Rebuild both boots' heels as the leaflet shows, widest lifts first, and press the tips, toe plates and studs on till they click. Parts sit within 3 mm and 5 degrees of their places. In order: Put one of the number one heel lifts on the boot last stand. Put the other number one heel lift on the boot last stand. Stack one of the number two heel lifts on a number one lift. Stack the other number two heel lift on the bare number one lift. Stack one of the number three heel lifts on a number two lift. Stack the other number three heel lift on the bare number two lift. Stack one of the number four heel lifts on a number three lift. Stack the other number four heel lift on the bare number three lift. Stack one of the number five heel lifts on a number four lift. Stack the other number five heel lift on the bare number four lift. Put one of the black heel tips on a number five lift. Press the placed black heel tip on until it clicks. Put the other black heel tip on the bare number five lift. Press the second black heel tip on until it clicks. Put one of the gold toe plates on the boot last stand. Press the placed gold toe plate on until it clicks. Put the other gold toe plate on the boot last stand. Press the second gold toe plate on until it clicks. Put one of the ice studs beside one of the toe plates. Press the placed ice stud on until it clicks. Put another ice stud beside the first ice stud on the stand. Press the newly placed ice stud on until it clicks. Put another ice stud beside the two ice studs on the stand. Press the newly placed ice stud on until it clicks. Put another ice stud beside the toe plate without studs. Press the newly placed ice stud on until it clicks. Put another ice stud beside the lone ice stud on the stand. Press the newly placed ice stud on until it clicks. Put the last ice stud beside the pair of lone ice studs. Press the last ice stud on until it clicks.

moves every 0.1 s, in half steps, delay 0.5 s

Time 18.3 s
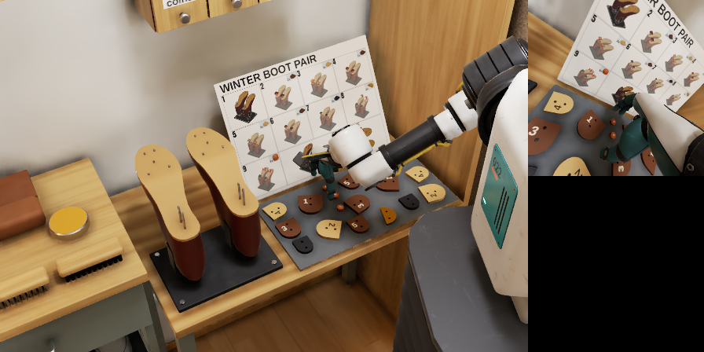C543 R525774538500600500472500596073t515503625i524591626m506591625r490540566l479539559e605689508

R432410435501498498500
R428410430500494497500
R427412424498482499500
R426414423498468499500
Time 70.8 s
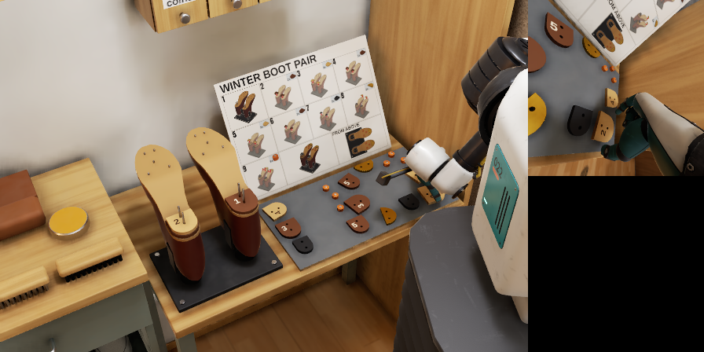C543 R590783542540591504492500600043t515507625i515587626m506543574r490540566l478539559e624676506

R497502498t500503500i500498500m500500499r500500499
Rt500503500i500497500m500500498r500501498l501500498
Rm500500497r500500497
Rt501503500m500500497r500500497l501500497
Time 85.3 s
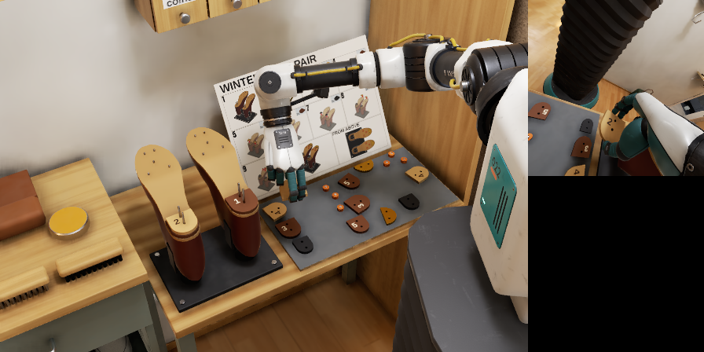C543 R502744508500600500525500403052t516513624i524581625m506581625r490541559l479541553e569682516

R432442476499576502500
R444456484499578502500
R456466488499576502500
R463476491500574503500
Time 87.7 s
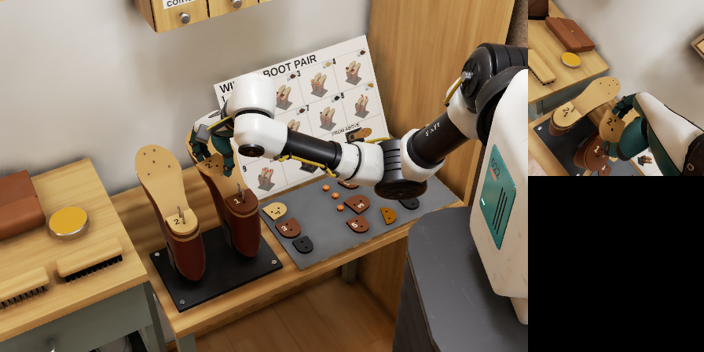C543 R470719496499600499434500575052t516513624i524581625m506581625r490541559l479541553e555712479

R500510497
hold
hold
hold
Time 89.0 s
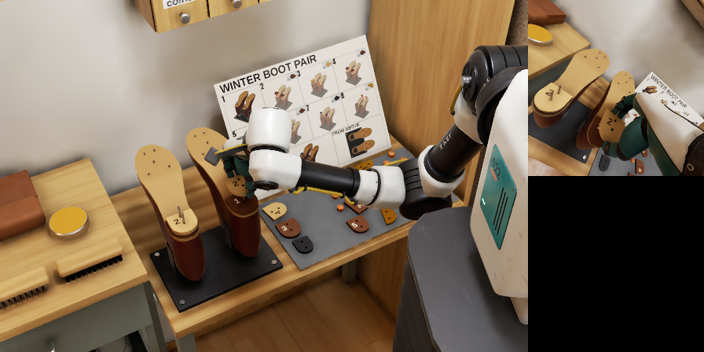C543 R481732495500600500453500588052t516513624i524581625m506581625r490541559l479541553e565718472

R500508497
R500518497
R501528498
R501530498
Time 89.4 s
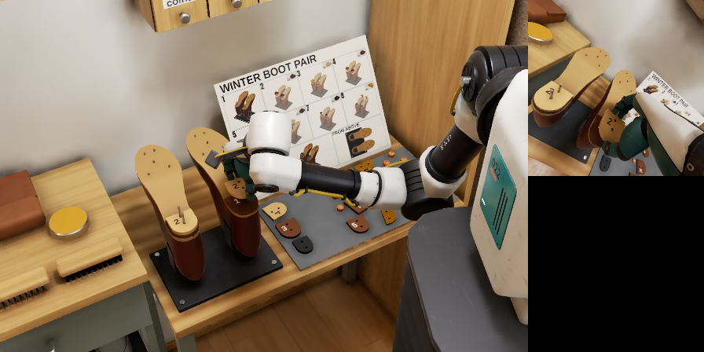C543 R481733495500600500453500588052t516513624i524581625m506581625r490541559l479541553e566718472

R501526498
R500518497502500501500
R500510497
hold
R501498498
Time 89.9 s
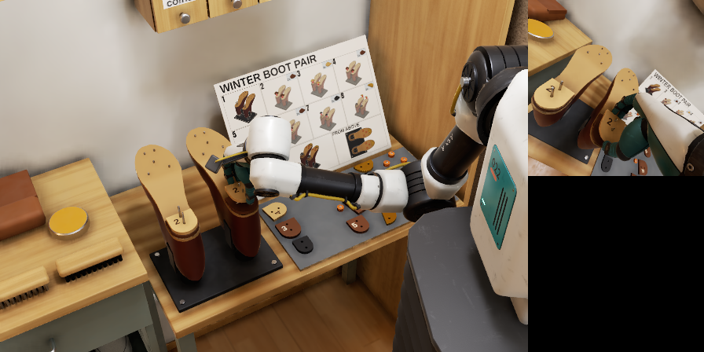C543 R481738495500600499453501588052t516513624i524581625m506581625r490541559l479541553e568719470

hold
hold
Rt501503500i500499500m500498500
Rt500501500i500501500m500500501
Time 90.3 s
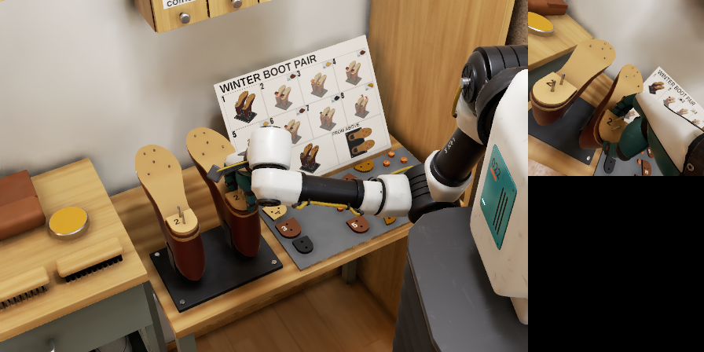C543 R481741495500600500453500588052t516513624i524581625m506581625r490541559l479541553e569719469

Rt500498500i500502500m500502500
Rt500496500i500504500m500504500
Rt500496500i500504500m500504499
Rr500500501l500500501
Rt499498500i500501500m500501500r500499503
Rr500498503l500500503
R500484497t499498500i500502500m500502500r500498503l500500503
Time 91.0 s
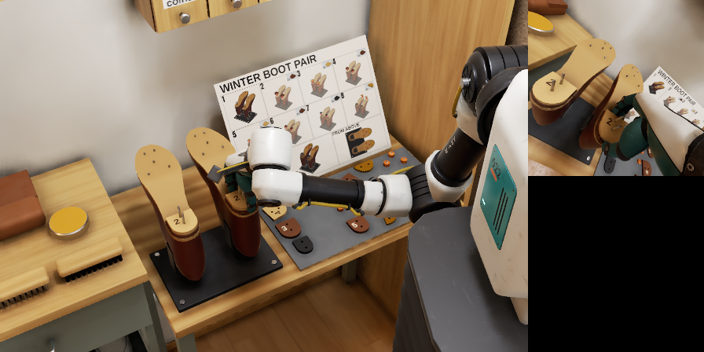C543 R481741495500600500453500588055t516512624i524582625m506582626r490541559l479541553e569719469

R500462497m500502500r500500502l501498503
R501446498r500500502l500498503
R501446498t500499500r500500502l500499503
R513462506500496500500
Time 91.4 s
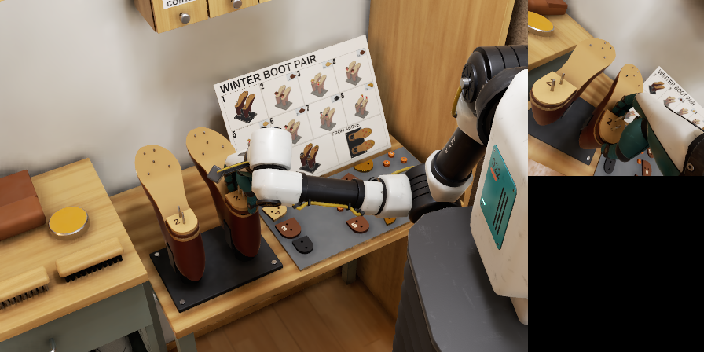C543 R481742495500600500453500588062t515508624i524586625m506585625r491540561l478541555e569719469

R532484518500490500500r500500502
R552510531501482498500
R566530540500476500500r500501501
R568544539500470500500
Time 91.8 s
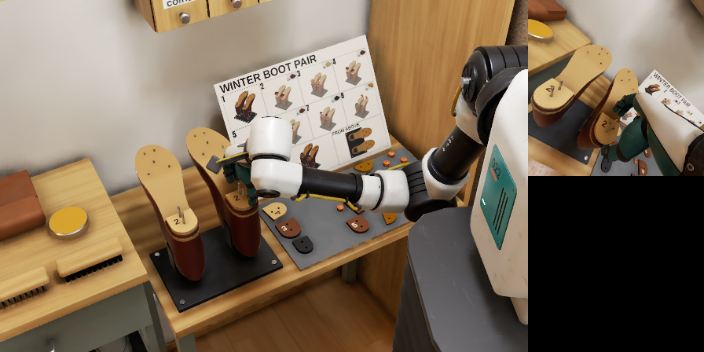C543 R481733495500600500453500588065t515507624i524587625m506587625r491539564l479539559e566718471

R559562535498464499500
R543580527498460499500
R521600522497454500500
R508614522499448502500
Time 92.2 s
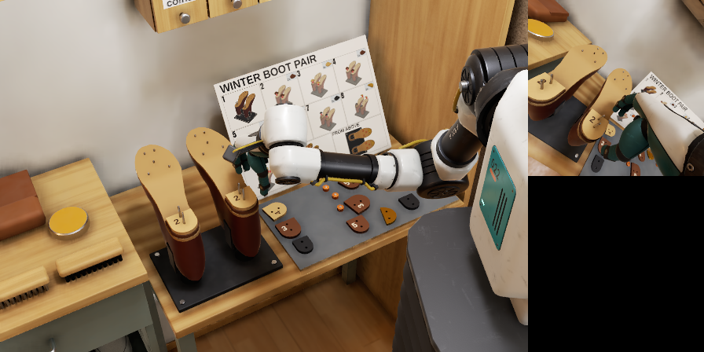C543 R488733500500600501445499584066t515506624i524588625m506587625r491539566l478539560e574715482

R506616525500446500500
R512610530502448501500
R517598534500452503500
R521584532500462503500
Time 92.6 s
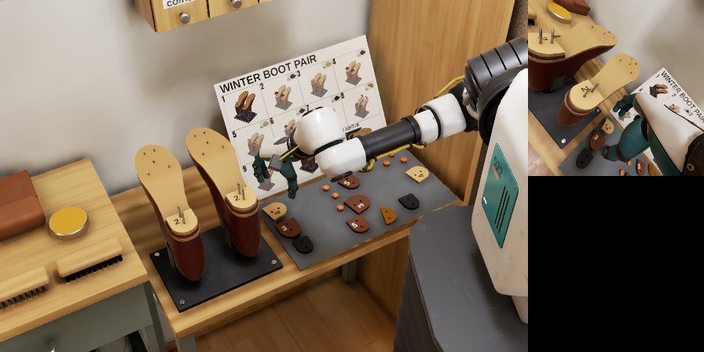C543 R499747507501600500426500567066t515506624i524588625m506587625r491540566l478539560e595695506

R515564520502476501500
R507544508502488501500
R500522500
R498508499500500500500
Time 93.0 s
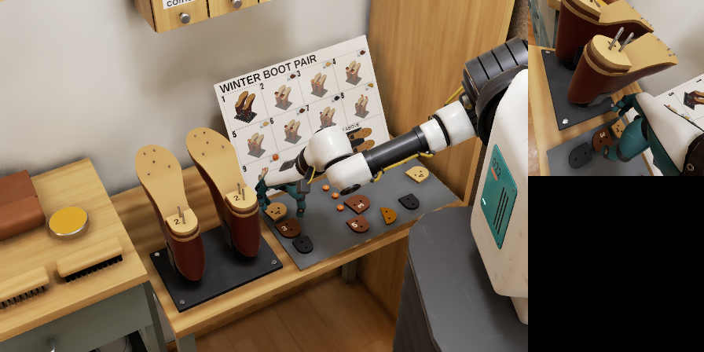C543 R501770513501600500407501536066t515506624i524588625m506587625r491540566l478539560e600696504

hold
hold
R500498497
hold
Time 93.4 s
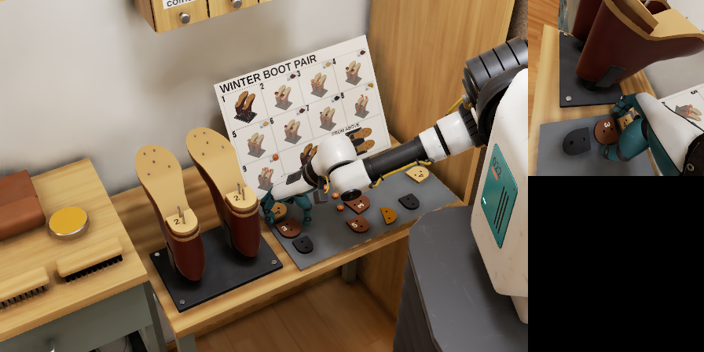C543 R503783517500600500402500521066t515506624i524588625m506587625r491540566l478539560e599701500

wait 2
R500504497
R500510497
R498516499
R498518499t500504500i499496500m500496500
R498514499m500498500l501500499
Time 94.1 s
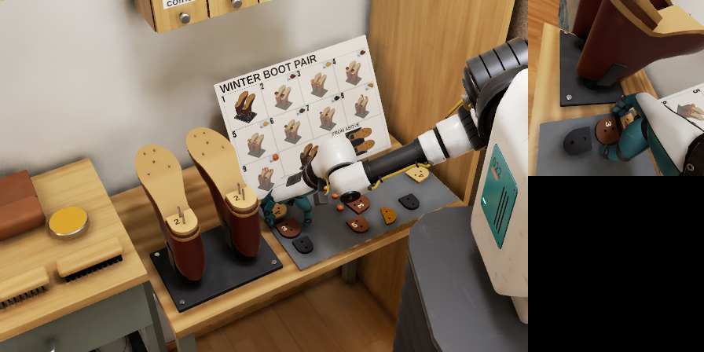C543 R504783517500600500402500522066t515506624i524588625m506587625r491540566l478539560e599701499

R500508497m500497500l501500500
Rt500503500i500497500m500498500l500500499
Rt500505500i500497500m500497500r499500497l500500498
Rt500505500i500497500
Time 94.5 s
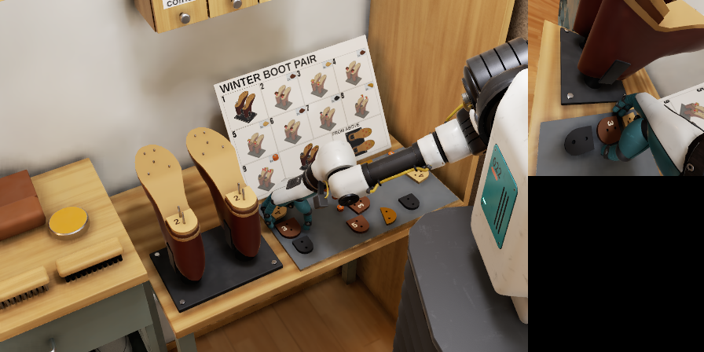C543 R503786517500600500402500522066t515506624i524588625m506587625r491540566l478539560e598703498

Rt500505500i500497500m500497500l500500497
R498500499t500505500m500497500r500500497
R498504499t500505500i500498500l500500498
Rt500506500i500498500r500501498l500501498
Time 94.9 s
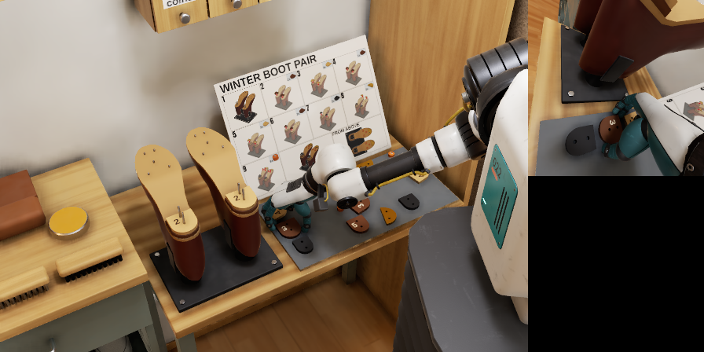C543 R503788517500600500402500522059t515510624i523583625m506584625r491540566l479540559e598704496

R501498498r500501498
R501490498
R498482499
R497476498i500497500m500497500r500501499
R500480497
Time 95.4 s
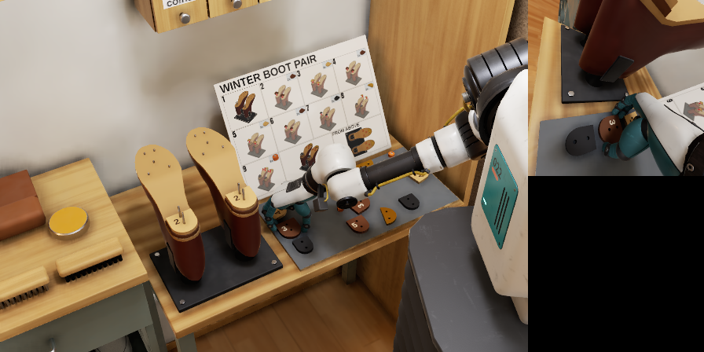C543 R503788517500600500402500521055t515511625i524580625m506581625r490540561l478540556e597704496

R501486498
R501492498
hold
hold
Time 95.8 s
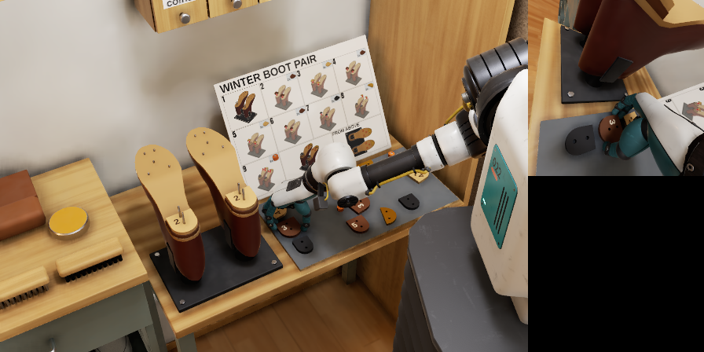C543 R503786517500600500402500522053t515513625i524581625m506581625r490541560l478541554e598702498

hold
R497474495500504500500
R497450490500508500500
R498426480500514500500
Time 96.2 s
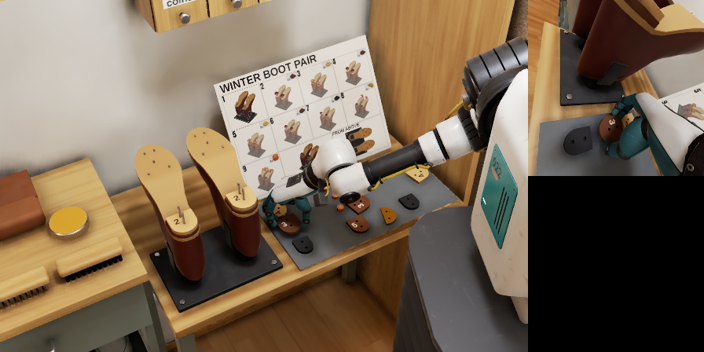C543 R504784517500600500402500522053t515513625i524580625m506581625r490542559l478541554e599701499

R497412472500520500500
R492398465500528500500t501506499i499497500
R487388462500532500500
R478380460501536498500
R470374458500538497500
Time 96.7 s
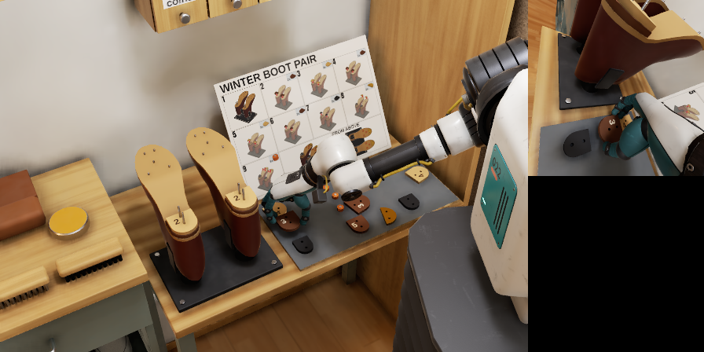C543 R503779516500600500403500524053t515513625i524580625m506581625r490542559l478541554e600699501

R457376461498532499500
R445380464500518500500
R429398467501488498500
R420422469500462497500
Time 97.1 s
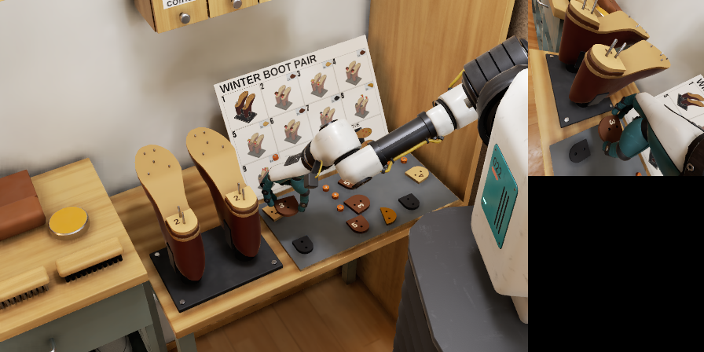C543 R502760510499600500409499541052t515513624i524580625m506581625r490542559l478541554e601687511

R428456471501448498500
R446488475500448500500
R469514481499464502500
R487526490499482502500
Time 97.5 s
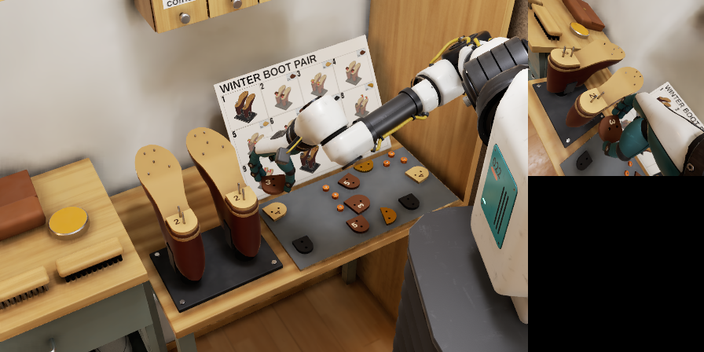C543 R493733502499600500419499559052t515513624i524580625m506581625r490542559l478541554e588683516

R498522493
R500510497
hold
hold
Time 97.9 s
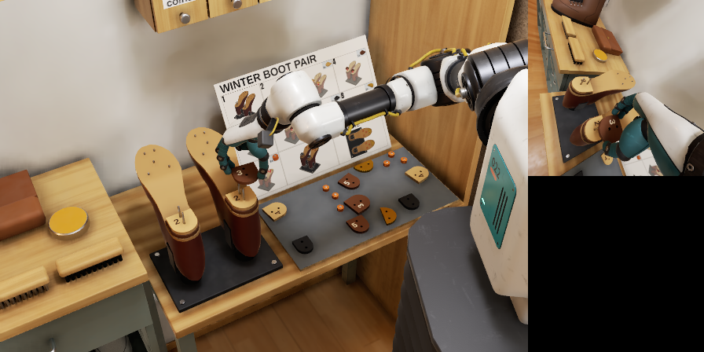C543 R481726497501600500405501532052t515513624i524580625m506581625r490542559l478541554e581687514

hold
R498502496
R498504496500498500500
R500506497
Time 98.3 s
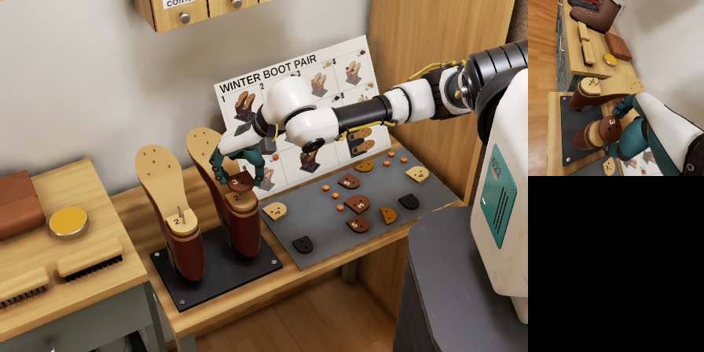C543 R480730496500600500403500524052t515513624i524580625m506581625r490542559l478541554e582692511

R500504497
R500506497
R500506497
R500510497
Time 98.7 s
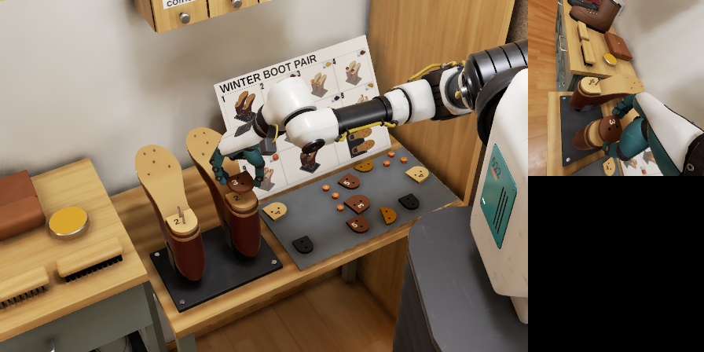C543 R480731496500600500403500524052t515513624i524580625m506581625r490542559l478541554e582693510

R500516497t499505500i499496500m501497499
R500522497
R500524497
R500522497
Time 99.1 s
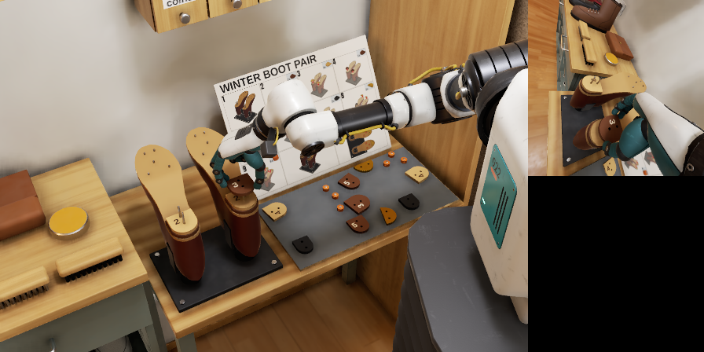C543 R480733496500600500403500524052t515513624i524580625m506581625r490542559l478541554e582694509

R500516497
R500508497
hold
hold
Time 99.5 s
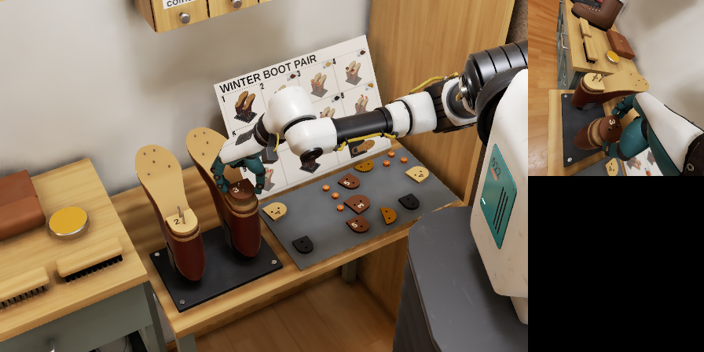C543 R480736496500600500403500524053t515513624i524580626m506581625r490542559l478541554e583697506

Rt501504500i500498500m500498500
Rt500501500i500499500m500499500
Rt500499500i500501500m500501500
Rt500497500i500503500m500503500
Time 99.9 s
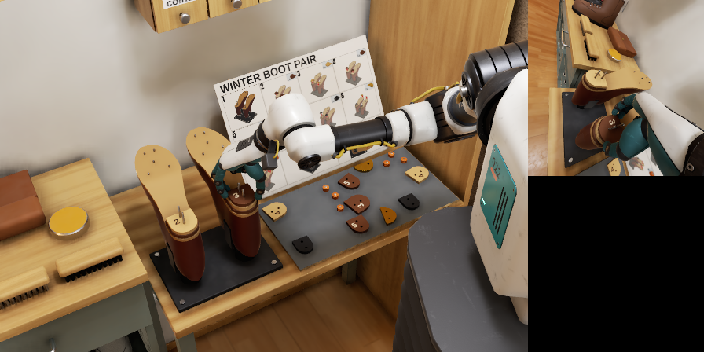C543 R480739496500600500403500524053t515513624i524580626m506580625r490542559l478541554e583700503

Rt500496500i500504500m500505500
Rm500504500
Ri500503500m500502500r500500501l500500501
Rr500500502l500500502
R498494499t500501500i500500499r500499507l501498505
R498474499t501506500i500497500m500498500r500499505l501499503
R500456497t501500500i499500500m500499500r500499504l501499503
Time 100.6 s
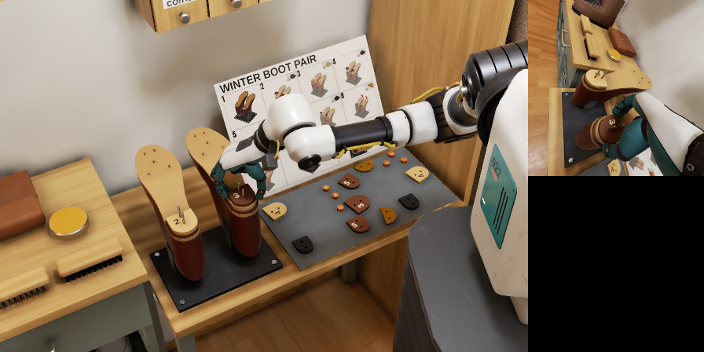C543 R480739496500600500403500524059t515509624i524583626m506584625r490542559l478541554e583700503

R501454493500498500500t500505500i500498500m500497500
R500466487500492500500t500498500i500501500m500499500
R502484468500478500500t500499500
R507502447500464500500i500501500m500501500
R515518430500446500500
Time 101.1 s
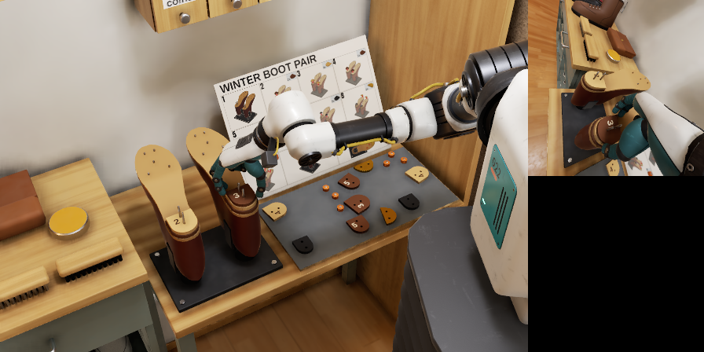C543 R480735496500600500403500524057t515511625i524583625m506584625r490540565l479539558e582697506

R523530423500434500500
R528538433500428500500
R532544444500430500500
R536546462500434500500
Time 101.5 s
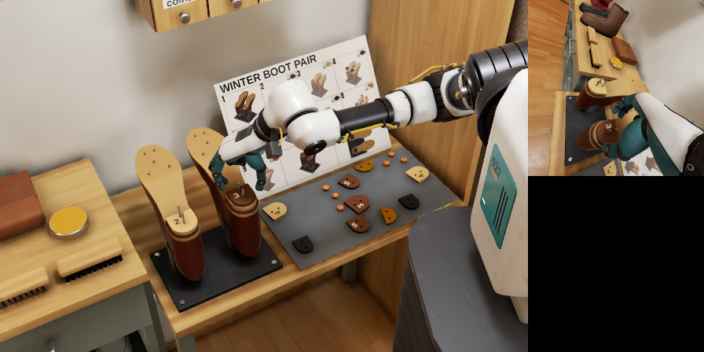C543 R480731493500600500401500514058t515510625i524584625m506583625r490540566l479539559e582693510

R538548474500436500500
R542550490498438499500
R544550499498442499500
R546548513500446500500
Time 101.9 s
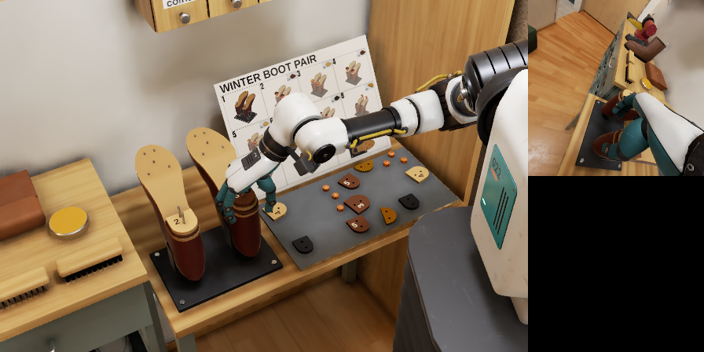C543 R485738479500600500405500469059t515510625i524584625m506584625r490540566l479539559e585696507

R547546522500450500500
R549546531498452499500
R553546540498452499500
R557546551500450500500
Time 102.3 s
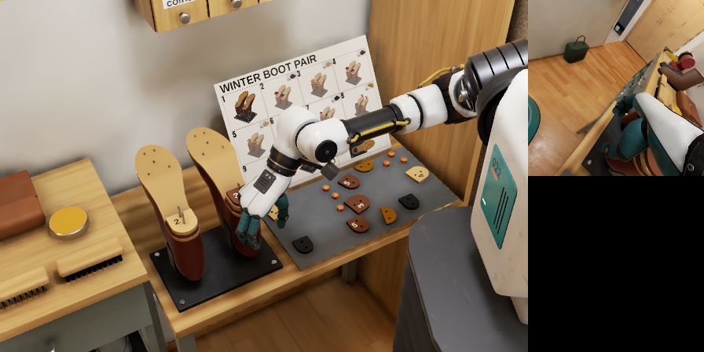C543 R495750475500600500430500428059t515510625i524584625m506584625r490540566l479539559e587692510

R561544559500450500500
R562542570500450500500
R564542577500450500500
R568540588501450498500
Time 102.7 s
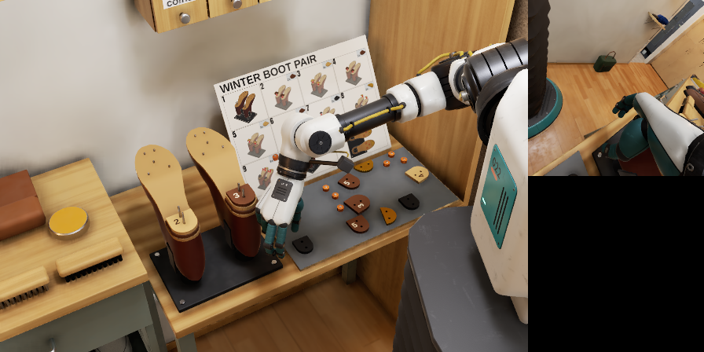C543 R503758480500600500455500411059t515510625i524584625m506584625r490540566l479539559e587688513

R573538594501448498500
R574534600501446498500
R576530604501446498500
R576524604501444498500
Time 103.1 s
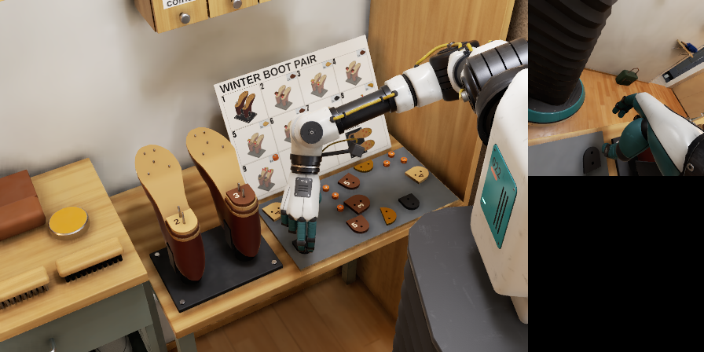C543 R515768493500600500488500401059t515510625i524584625m506584625r490540566l479539559e586684516

R572518599501446498500
R560514581503452500500
R545510562503460500500
R525514536503474500500
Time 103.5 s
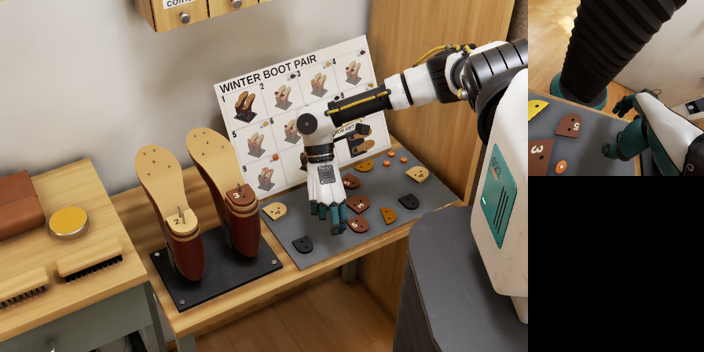C543 R530776513500600500524500403059t515510625i524584625m506584625r490540566l479539559e585685515

R512518514
R503514500
R500506497
hold
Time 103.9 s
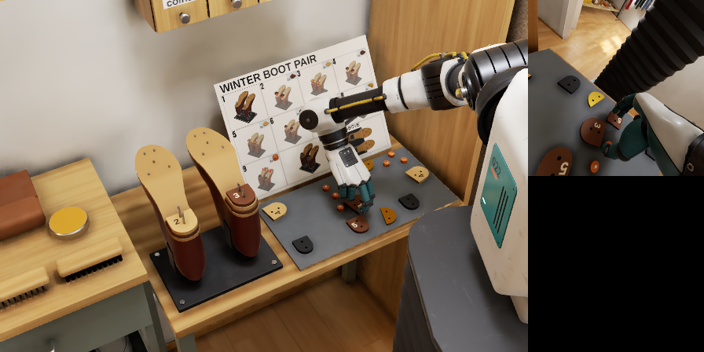C543 R543780532499600499555500416059t515510625i524584625m506584625r490540566l479539559e582688513

hold
hold
hold
hold
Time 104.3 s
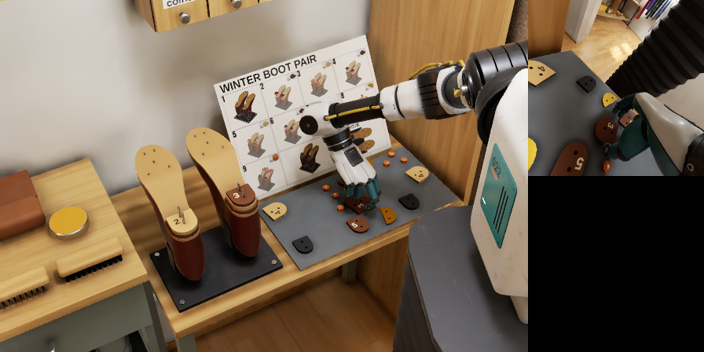C543 R546783535500600500562500421059t515510625i524584625m506584625r490540566l479539559e579692511

hold
hold
R500494497
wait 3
R500504497
R500510497
R500516497
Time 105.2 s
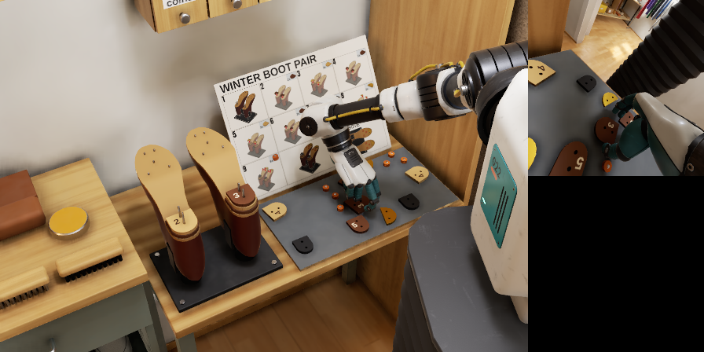C543 R545783535500600500561500421059t515510625i524584625m506584625r490540566l479539559e579692510

R500516497t500503500i500496500m500496500
R501512496t500505500i500498500m500498500
R500506497t500503500i500497500m500497500
Rt500504500i500498500m500498500
Rt500505500i500497500m500497500r500500497l500500498
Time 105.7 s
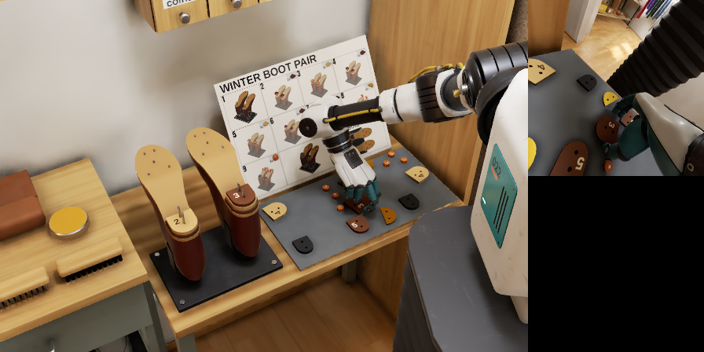C543 R545785535500600500561500421059t515510625i524584625m506584625r490540566l479539559e577694508

hold
Ri500497500m500497500r500500497l501500497
Rt500505500i500497500m500497500r500500497
Rl501501498
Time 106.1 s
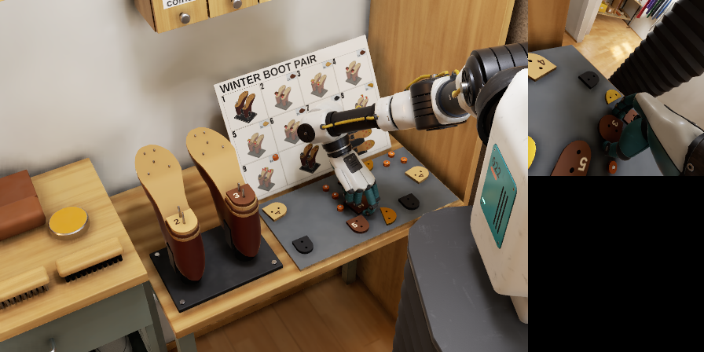C543 R545788535500600500561500421054t515513625i524582625m506582625r490540566l479539559e576696507

R501502496t500505499i500497500m500497500r500501498l500501498
R501504496
R501498496
R500490497
